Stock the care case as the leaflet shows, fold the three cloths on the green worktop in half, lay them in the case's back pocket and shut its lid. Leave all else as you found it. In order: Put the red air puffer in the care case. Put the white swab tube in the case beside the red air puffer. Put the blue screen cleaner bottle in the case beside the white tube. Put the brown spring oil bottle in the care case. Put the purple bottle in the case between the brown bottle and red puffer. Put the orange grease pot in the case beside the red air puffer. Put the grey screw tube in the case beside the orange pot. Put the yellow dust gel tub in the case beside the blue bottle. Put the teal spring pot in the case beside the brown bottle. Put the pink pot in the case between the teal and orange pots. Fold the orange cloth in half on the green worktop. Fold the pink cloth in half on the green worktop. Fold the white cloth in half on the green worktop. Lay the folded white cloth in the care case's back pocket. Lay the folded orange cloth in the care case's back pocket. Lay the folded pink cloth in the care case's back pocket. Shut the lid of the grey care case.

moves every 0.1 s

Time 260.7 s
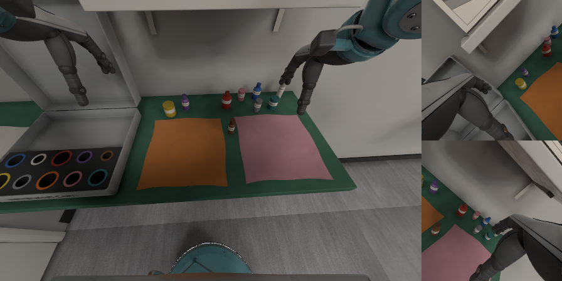C553 R551552328500600500499500600096t515488623i521606624m504606625e617528280 L440541322500600500501500400096t515512623i521394624m504394625e379522269

hold
B500504500
B499513500
B498526500
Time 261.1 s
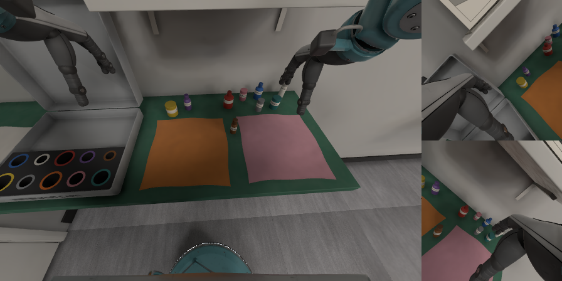C553 R551552328500600500499500600096t515488623i521606624m504606625e618528280 L440541322500600500501500400096t515512623i521394624m504394625e379522269

B497538500
B496548501
B496555501
B495559500
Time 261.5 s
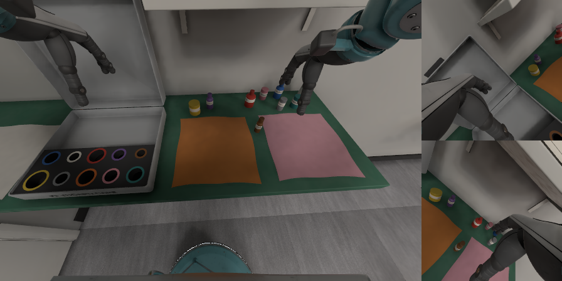C553 R551552328500600500499500600096t515488623i521606624m504606625e620528281 L440541322500600500501500400096t515512623i521394624m504394625e382522270

B495561500
B495559500
B496555500
B497548500
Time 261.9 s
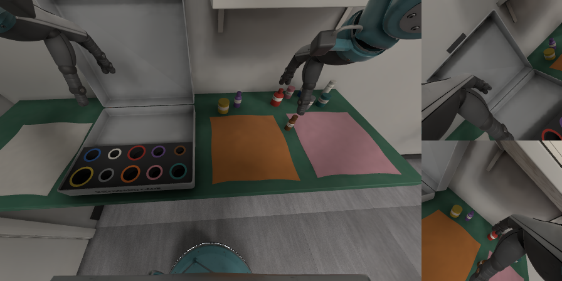C553 R551552328500600500499500600096t515488623i521606624m504606625e620528280 L440541322500600500501500400096t515512623i521394624m504394625e382522269

B497539501
B498528501
B499516500
hold
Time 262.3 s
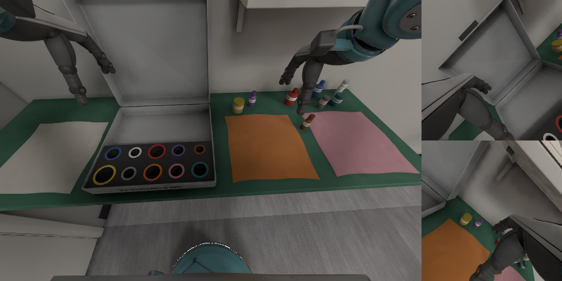C553 R551552328500600500499500600096t515488623i521606624m504606625e617528280 L440541322500600500501500400096t515512623i521394624m504394625e379522269

hold
hold
hold
hold
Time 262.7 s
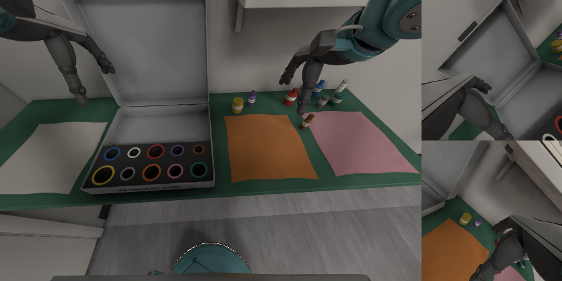C553 R551552328500600500499500600096t515488623i521606624m504606625e617528280 L440541322500600500501500400096t515512623i521394624m504394625e379522269

hold
R502501501500500501500t500501501i500499501m500498500 L498500500t500499500i500501500m500502500
R504502501500501502500t500507501i500493501m500493500 L495501500500500499500t500493501i500507501m500507500
R507503502500502503500t500511501i500488501m500488500 L492502501500499497500t500488501i500512501m500512500
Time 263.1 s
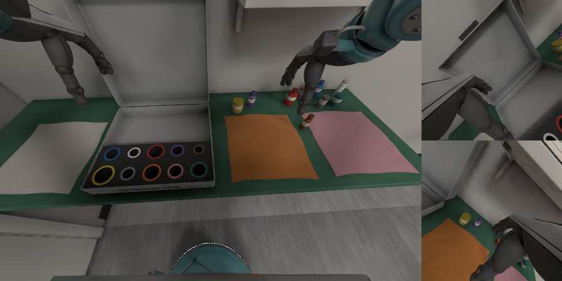C553 R552552328498600500500500600093t515493624i521600625m504602625e617528279 L438541322501600500501500400094t515508624i521400625m504398625e378522268

R509504503501503505500t500515501i500486501m500488500 L489503501500499496500t500485501i500514501m500512500
R513506504501504507500t500513500i500488500m500488500 L485504501500498495500t500487500i500512500m500512500
R516508505501505509500t500512500i500489500m500488500 L481505501501498495500t500488500i500511500m500512500
R520510507501506510500t500505500i500499500m500498500 L477506502501498494500t500494500i500504500m500510500
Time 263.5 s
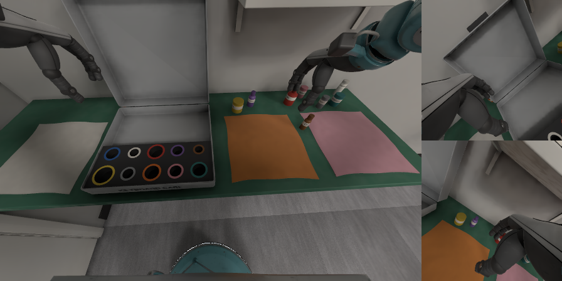C553 R557555330487599502507499600062t515509624i521585626m504586625e623531273 L432543323509600501503501400061t515491624i521415626m504414625e374525262

R522511508501506512500t501517499i500491499m500494499 L474507502500498492500t500495500i500504500m500505500
R525512509502507513500t500502500i500497500m500496500 L470508502500497491500t500497500i500502500m500500499
R528514512502508513500t500509500i500493500m500495500 L467509503501497490500t500489499i500507499m500501499
R531516517502508513500t499495500i500501500 L467512506501497489500t500499500i500501500m500501500
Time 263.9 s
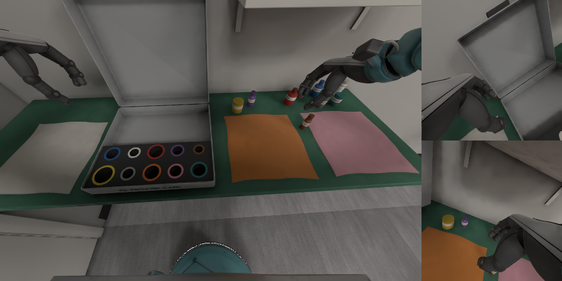C553 R568561335469595506518499598049t515517624i521579626m504582625e630536261 L419547324523597502508500400050t515484624i521420625m504417624e368530249

R532518522502507512500 L468513509501496489500t500493499i500505499m500505500
R532518527502507510500 L473515512501496490500t500504500i500498500m500501500
R530516529502506508500 L477515514501497491500
R526515528502505506500 L482515515501497492500m500499501
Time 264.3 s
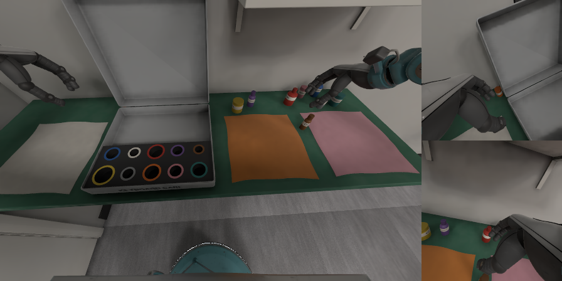C553 R581568347456589512527500596054t515512624i521581625m504582625e632538255 L408553330537593505512500401052t515486624i521419625m504419625e366532240

R522514527502504505500 L486514515501497493500
R514512527501503503500 L489513514501498494500
R507509526501502502500 L491512513501498495500
R499506523 L493511512501498495500
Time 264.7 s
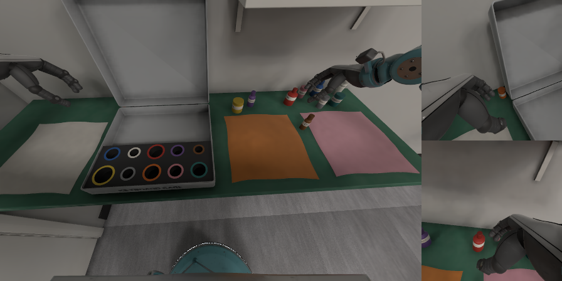C553 R586572358452587515530500595055t515512624i521581625m504582625e630541260 L404558336545589507516500401053t515487624i521419625m504419626e366534240

R495504520 L494509510501498496500
R494503517500501500500e492500515 L495507508501499497500
R495502513 L496505506500499497500
R496501509 L497504504
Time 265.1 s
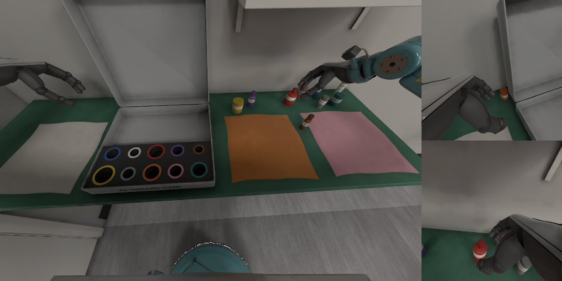C553 R583574365452587515531501595055t515512624i521581625m504582625e627542267 L402561339549587508517500402053t515487624i521419625m504419626e366534241

R498501506 L499503503
hold
hold
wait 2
R499502500
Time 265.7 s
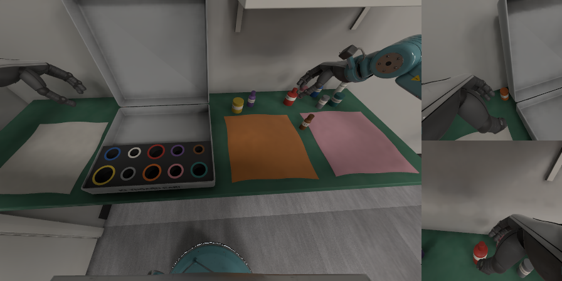C553 R583574366452587515531500595055t515512624i521581625m504582625e626543268 L402562340549587508517500402053t515487624i521419625m504419626e366535242

R498504501
R496507502
R495509502501500500500
R494511502
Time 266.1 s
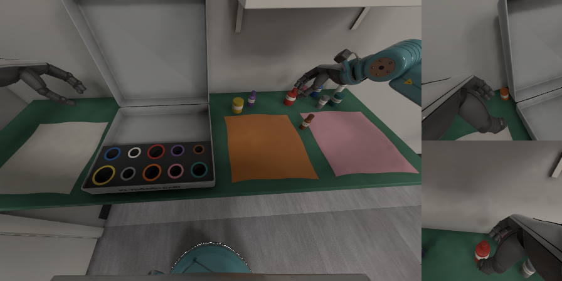C553 R582576367452587515531500595055t515512624i521581625m504582625e625544269 L402562340549587508517500402053t515487624i521419625m504419626e366535242

R494511502
R494510502
R495508502
R497506501
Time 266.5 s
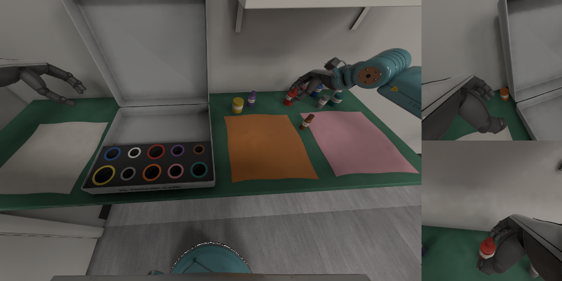C553 R579581368452586516531500595055t515512624i521581625m504582625e624545270 L402562340549587508517500402053t515487624i521419625m504419626e366535242

R499504501
hold
R500500500
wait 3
Rt500503500i500497500m500497500
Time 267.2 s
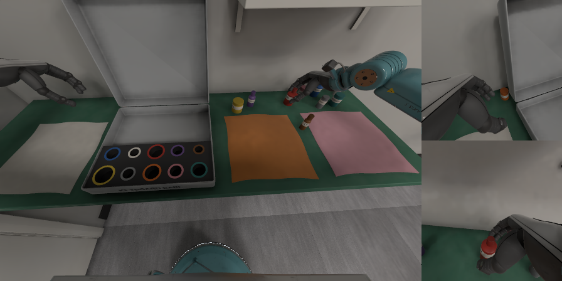C553 R579582368452586516531500595054t515512624i521581625m504581625e624546270 L402562340549587508517500402053t515487624i521419625m504419626e366535242

Rt500505500i500495500m500495500
Rt500505500i500495500m500495500
Rt500504500i500495500m500495500
Rt500504500i500495500m500495500
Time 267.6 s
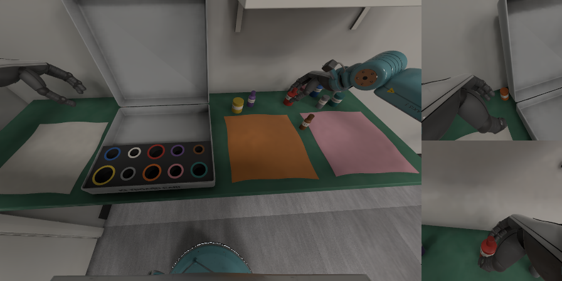C553 R579582368452586516531500595043t515517624i521575625m504575625e624546270 L402562340549587508517500402053t515487624i521419625m504419626e366535242

Rt500504500i500495500m500495500
Rt500504500i500495500m500495500
Rt500504500i500495500m500495500
Rt500504500i500495500m500495500
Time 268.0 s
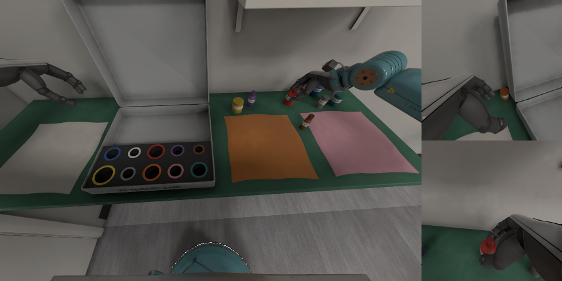C553 R579582368452586516531500595033t515522624i521569625m504569625e624546270 L402562340549587508517500402053t515487624i521419625m504419626e366535242

Rt500504500i500495500m500498500
Rt500502500i500499500
Rt500506499i500497499m500499499
Rt501510498i500495498m500497499
Ri500494498
Rt501511498i500493499m500495499
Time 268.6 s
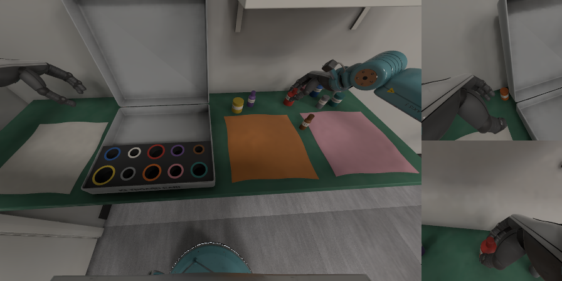C553 R579582368452586516531500595030t515523624i521568625m504569625e624546270 L402562340549587508517500402053t515487624i521419625m504419626e366535242

hold
hold
Ri499493498
hold
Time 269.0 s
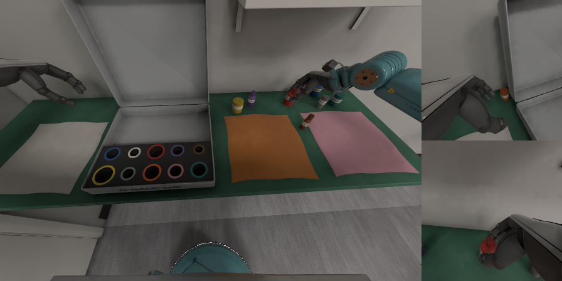C553 R579582368452586516531500595030t515523624i521567625m504568625e624546270 L402562340549587508517500402053t515487624i521419625m504419626e366535242

hold
R500497500
R499493499
R497488497500499500500
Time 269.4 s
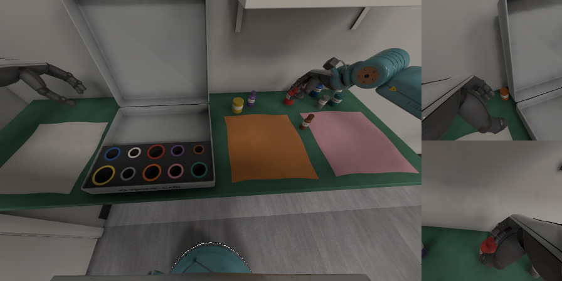C553 R578580367452586516531500595030t515523624i521567625m504568625e624545270 L402562340549587508517500402053t515487624i521419625m504419626e366535242

R495485494
R490486487500497500500
R484490480500495500500
R479492474500493500500
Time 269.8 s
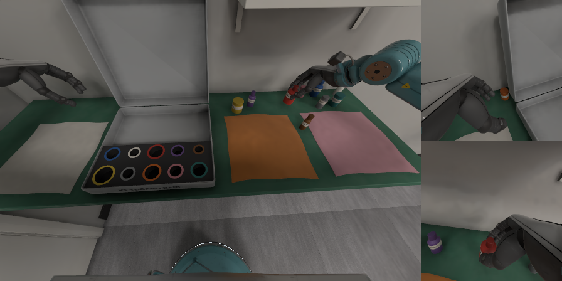C553 R573574361452587513525499597030t515523624i521567625m504568625e626544268 L402562340549587508517500402053t515487624i521419625m504419626e366535242

R476492470500493500500
R472492468499492500500
R470492468499491500500
R468493469499490500500
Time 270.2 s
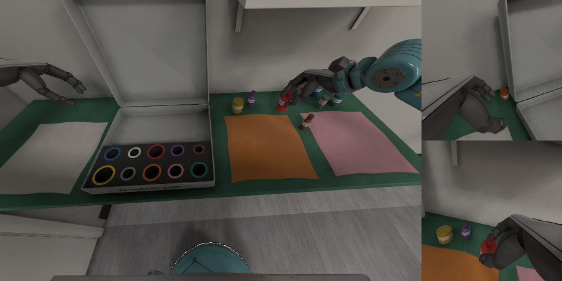C553 R561571347451587507513500599030t515523624i521567625m504568625e628542264 L402562340549587508517500402053t515487624i521419625m504419626e366535242

R466494471500490500500
R463494474500490500500
R462494476499490501500e494497511
R461495479499489501500
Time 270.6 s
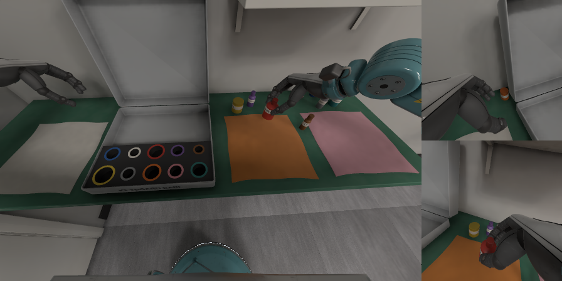C553 R545568335450587499499500600030t515523624i521567625m504568625e627542266 L402562340549587508517500402053t515487624i521419625m504419626e366535242

R459496480500488500500
R458496482500489500500
R458496483500489500500
R458497483500489500500 L499500500501500499500
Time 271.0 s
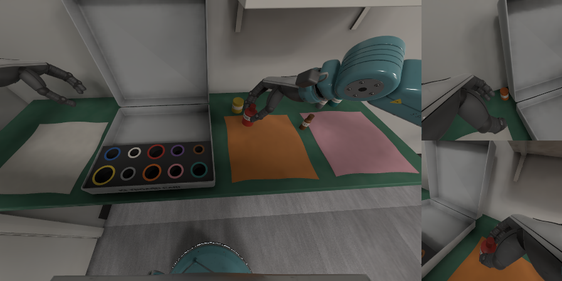C553 R527567327451587491482500598030t515523624i521567625m504568625e621543275 L402562340549587508517500402053t515487624i521419625m504419626e366535242

R458497483500489501500
R457496482500488501500e477499525 L500500500500500500500
R458496482500488500500
R458497483500489500500
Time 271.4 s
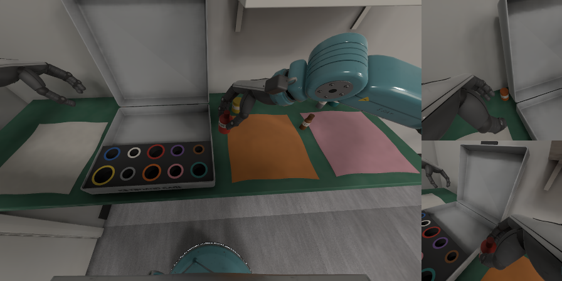C553 R509565319453587483465500594030t515523624i521567625m504568625e611543286 L402562340549587509517500402053t515487624i521419625m504419626e366535242

R457497484500490500500
R457498485500491500500
R457498486500492500500
R457498487500492501500
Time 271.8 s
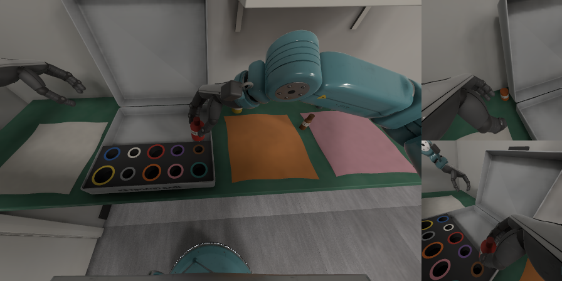C553 R490564312456587477453500588030t515523624i521567625m504568625e596543296 L402562340549587509517500402053t515487624i521419625m504419626e366535242

R457498487500493501500
R460499489500495501500
R463500491500496500500
R466500492500496500500
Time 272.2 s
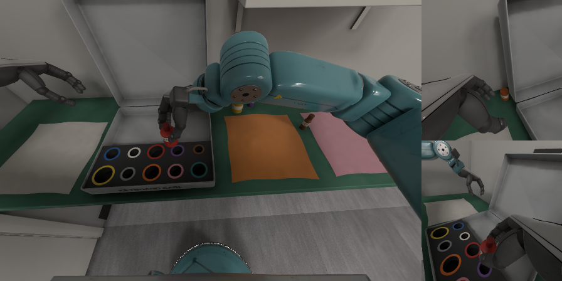C553 R473564307458587473446500584030t515523624i521567625m504568625e580542302 L402562340549587509517500402053t515487624i521419625m504419626e366535242

R470501493500497501500t500511498
R476504495500498501500
R481508496500498500500
R488511497
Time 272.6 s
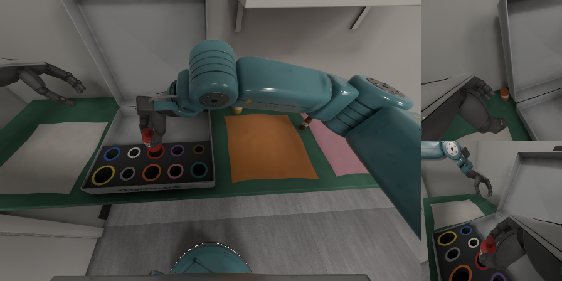C553 R463567305459587471443500582030t515523624i521567625m504568625e569543304 L402562340549587509517500402053t515487624i521419625m504419626e366535242

R494512498501499501500
R498510499
R500506500500500500500
R500503500
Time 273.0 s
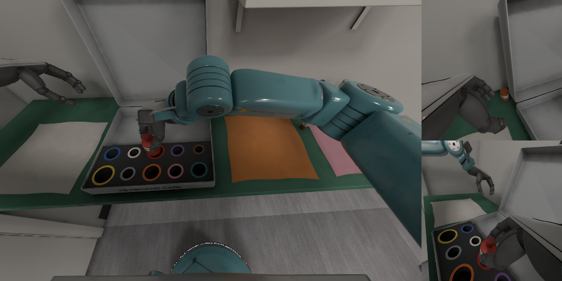C553 R462570305459587471442500582030t515523624i521567625m504568625e568546304 L402562340549587509517500402053t515487624i521419625m504419626e366535242

hold
hold
hold
R500500501500500499500
R500501502499500497500
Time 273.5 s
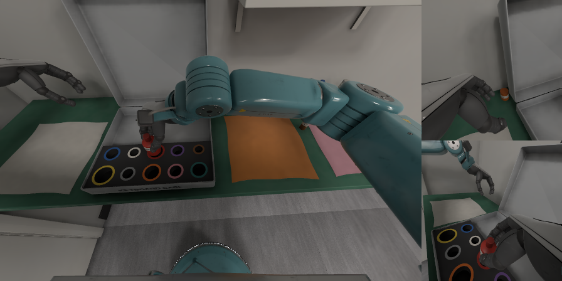C553 R462571305460587471443500582030t515523624i521567625m504568625e568545304 L402562340549587509517500402053t515487624i521419625m504419626e366535242

R500502502499500497500
R500503501500500498500
R500503500
R500503500
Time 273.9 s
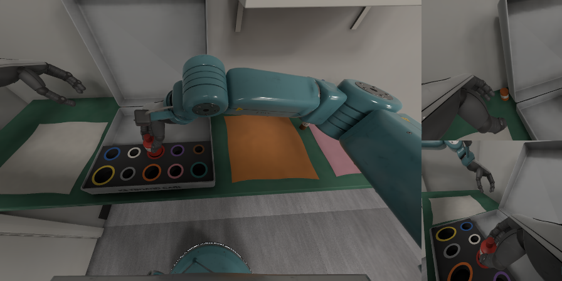C553 R462572305462588471443502582030t515523624i521567625m504568625e567545304 L402562340549587509517500402053t515487624i521419625m504419626e366535242

R500503500
R500503500
R500503500
R500503500
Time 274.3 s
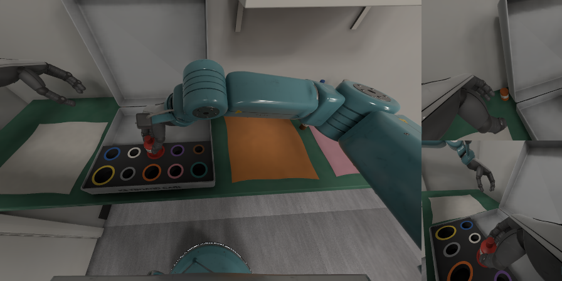C553 R462573305462588471443502582030t515523624i521567625m504568625e567546304 L402562340549587509517500402053t515487624i521419625m504419626e366535242

R500504500
R500505500
R500506500
R500506500
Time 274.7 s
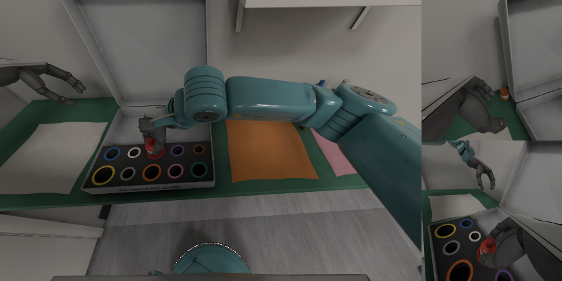C553 R462576305462588471443502582030t515523624i521567625m504568625e567547304 L402562340549587509517500402053t515487624i521419625m504419626e366535242

R500505500
R500504500
R500503500
R500502500
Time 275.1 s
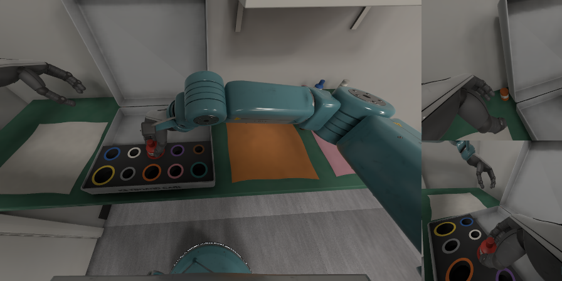C553 R462577305462588471443502582030t515523624i521567625m504568625e567548304 L402562340549587509517500402053t515487624i521419625m504419626e366535242

R501501500
hold
R500500500
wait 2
Rt500506499i500497499m500498499
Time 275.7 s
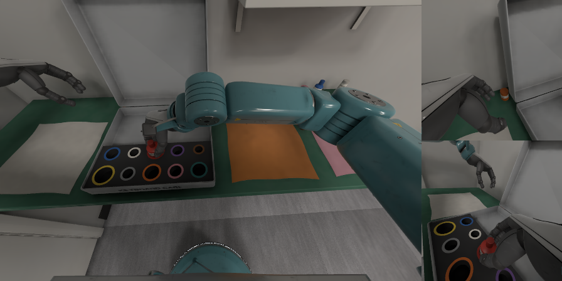C553 R462578305462588471443502582030t515523624i521567625m504568625e567548303 L402562340549587509517500402053t515487624i521419625m504419626e366535242

Rt499500500i500499500m500499500
Rt500499500i500501500m500501500
Rt500499500i500502500m500502500
Rt500498500i500503500m500503500
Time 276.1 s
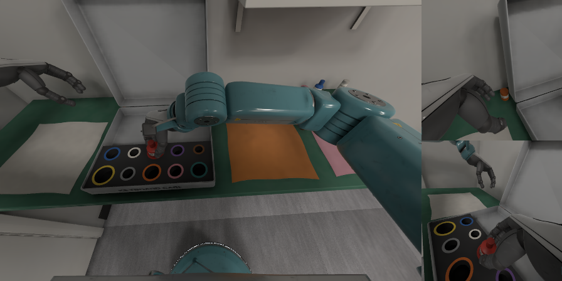C553 R462578305462588471443502582033t514521625i521569625m504570625e567548304 L402562340549587509517500402053t515487624i521419625m504419626e366535242

Rt500497500i500503500m500503500
Rt501495500i500506500m500506500
Rt501497500
Ri500504500
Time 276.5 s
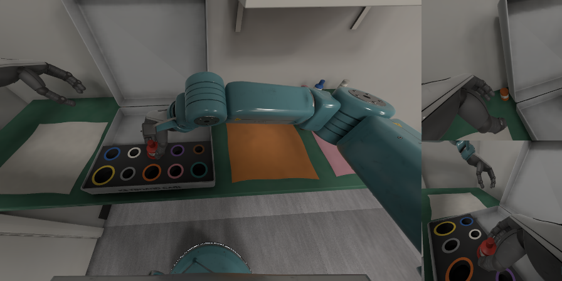C553 R462578305462588471443502582044t515517625i521575625m504576625e567548304 L402562340549587509517500402053t515487624i521419625m504419626e366535242

hold
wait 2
R501497501
R503494502
R505489504
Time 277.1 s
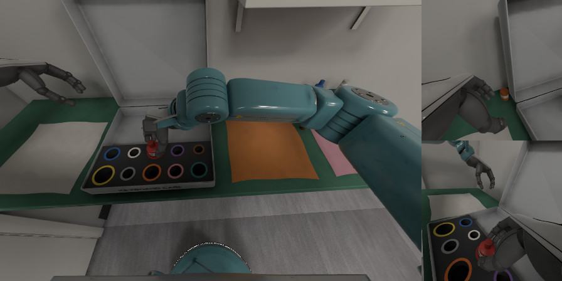C553 R463576306462588471443502582044t515517625i521576625m504576626e568547304 L402562340549587509517500402053t515487624i521419625m504419626e366535242

R507485505
R509481507
R513478507500501500500
R522479508500503500500
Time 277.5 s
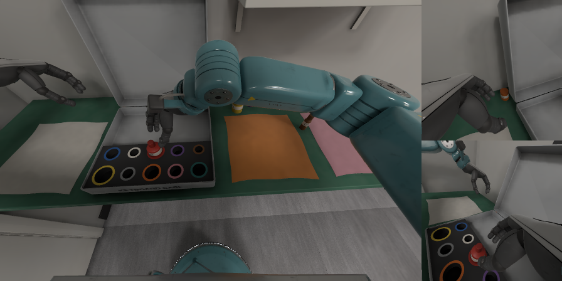C553 R468567309462588472444502583044t515517625i521576625m504576626e571543304 L402562340549587509517500402053t515487624i521419625m504419626e366535242

R530481508500506501500
R537488507500509501500
R543496505500511500500
R545499504499512501500
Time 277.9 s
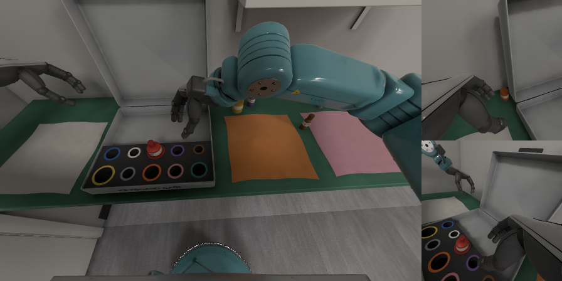C553 R485563312457587478456501590044t515517625i521576625m504576625e585541301 L402562340549587509517500402053t515487624i521419625m504419626e366535242

R545499504499512501500e541498483
R544500505500511500500e540497480
R544500505500511500500
R544499504500512501500
